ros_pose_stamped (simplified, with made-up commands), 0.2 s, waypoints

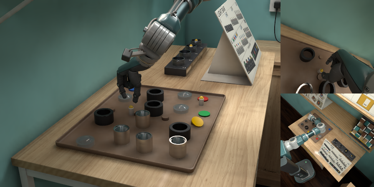R 418 -588 64, 0 -1 -100, -10 -99 1, 17, tips 15 24 125, 15 70 126, 6 43 74, -10 40 66, -21 39 60. Base. Camera 1167 64 494, -71 -58 -39, -62 78 -3
pose: {position: {x: 0.4178, y: -0.5876, z: 0.0645}, orientation: {x: 0.999, y: -0.051, z: 0.001, w: 0.006}}
gripper: {position: 0.0174}
thumb: {thumb_x: 0.0148, thumb_y: 0.0239, thumb_z: 0.1248}
index: {index_x: 0.0150, index_y: 0.0696, index_z: 0.1257}
middle: {middle_x: 0.0063, middle_y: 0.0431, middle_z: 0.0741}
ring: {ring_x: -0.0097, ring_y: 0.0405, ring_z: 0.0656}
little: {little_x: -0.0215, little_y: 0.0387, little_z: 0.0596}
base: {forward: 0.0000, left: 0.0000, turn_left: 0.000}

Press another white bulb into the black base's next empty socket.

pose: {position: {x: 0.4174, y: -0.5863, z: 0.0619}, orientation: {x: 0.999, y: -0.051, z: 0.001, w: 0.006}}
gripper: {position: 0.0173}
thumb: {thumb_x: 0.0147, thumb_y: 0.0242, thumb_z: 0.1248}
index: {index_x: 0.0148, index_y: 0.0699, index_z: 0.1249}
middle: {middle_x: 0.0062, middle_y: 0.0433, middle_z: 0.0744}
little: {little_x: -0.0213, little_y: 0.0387, little_z: 0.0596}
base: {forward: 0.0000, left: -0.0001, turn_left: 0.000}
